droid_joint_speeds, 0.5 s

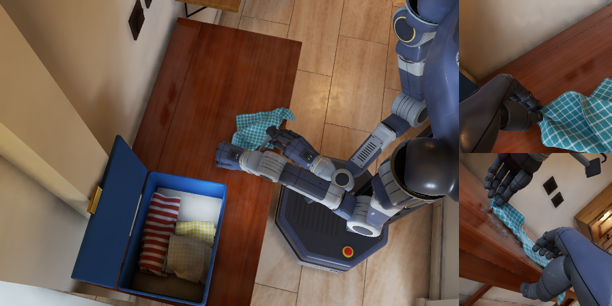R joints 45 -25 -94 65 72 84 -80, 335 13 0, 56 -41 -72, 71 -20 67, 58, tips 15 10 125, 21 83 125, 4 84 125, -12 84 122, -28 86 109. L joints 29 1 -40 98 10 -51 6, 494 84 30, 14 -26 -96, -98 10 -17, 0, tips 13 -41 125, 21 -51 126, 4 -49 126, -12 -47 122, -28 -49 109. Torso joints 619. Base. Camera 401 558 1233, 7 -37 -93, -97 -23 2

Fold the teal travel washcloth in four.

[0.12, -0.03, -0.05, -0.10, -0.05, -0.03, 0.06, 0.40, 0.000, 0.000, 0.000, 0.000, 0.000, 0.000, 0.000, 0.000, 0.000, 0.000, 0.000, 0.000, 0.000, 0.000, 0.000, 0.00, 0.00, 0.00, 0.00, 0.00, 0.00, 0.00, 1.00, 0.000, 0.000, 0.000, 0.000, 0.000, 0.000, 0.000, 0.000, 0.000, 0.000, 0.000, 0.000, 0.000, 0.000, 0.000, 0.000, 0.000, 0.000, 0.000]
